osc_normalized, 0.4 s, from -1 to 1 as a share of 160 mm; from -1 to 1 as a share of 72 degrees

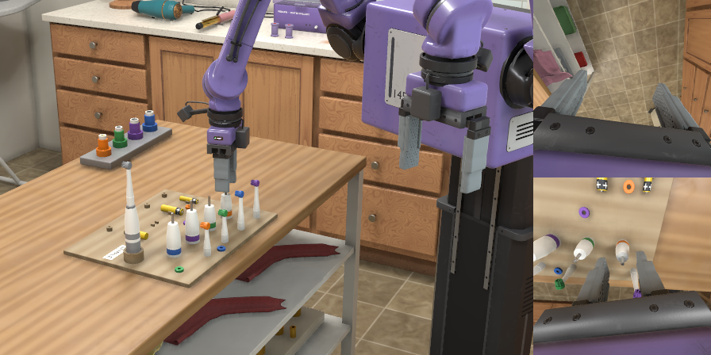R 372 -292 88, 0 -1 -100, -78 -63 0, 40. L 479 339 334, 0 0 -100, 0 100 0, 94. Base. Camera 1300 1019 742, -57 -73 -37, -79 62 0

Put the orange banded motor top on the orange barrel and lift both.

[0.000, 0.007, -0.129, 0.000, 0.000, 0.000, 0.15, 0.000, 0.000, 0.000, 0.000, 0.000, 0.000, -1.00, 0.000, 0.000, 0.000]
